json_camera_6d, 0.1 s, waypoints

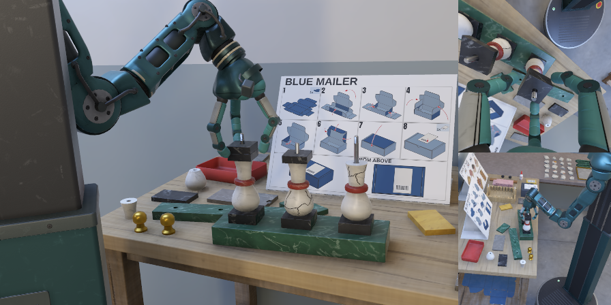R 25 -14 983, 7 96 26, -93 -3 36, 64, tips 0 -40 152, 35 20 152, -35 20 152. Base. Camera 428, -6 -97 -25
{"arm": {"position": [0.025, -0.014, 0.983], "rotation": [-0.357, 0.271, -0.894, -0.932, -0.033, 0.362], "gripper": 0.064, "thumb": [0.000, -0.040, 0.152], "index": [0.035, 0.020, 0.152], "middle": [-0.035, 0.020, 0.152]}, "base": [0.000, 0.000, 0.000]}

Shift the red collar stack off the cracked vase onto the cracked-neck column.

{"arm": {"position": [0.023, -0.053, 0.972], "rotation": [-0.347, 0.263, -0.900, -0.936, -0.036, 0.350], "gripper": 0.068, "thumb": [0.000, -0.043, 0.152], "index": [0.036, 0.021, 0.152], "middle": [-0.037, 0.021, 0.152]}, "base": [0.000, 0.000, 0.000]}
